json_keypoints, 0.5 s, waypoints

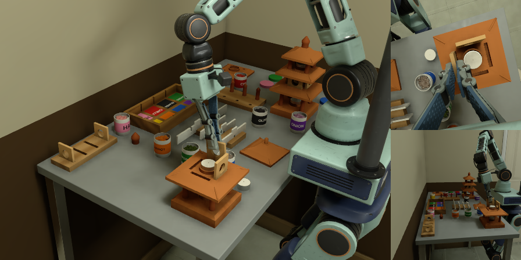R 254 283 171, -28 1 -96, 1 100 1, 6. Base. Camera -215 1094 748, 47 -72 -51, -83 -56 4
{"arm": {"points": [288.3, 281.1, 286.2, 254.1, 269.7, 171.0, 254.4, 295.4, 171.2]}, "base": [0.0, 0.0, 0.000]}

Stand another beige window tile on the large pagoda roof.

{"arm": {"points": [288.2, 283.3, 282.5, 254.0, 274.6, 167.4, 254.2, 294.6, 167.6]}, "base": [-0.1, 0.2, 0.000]}
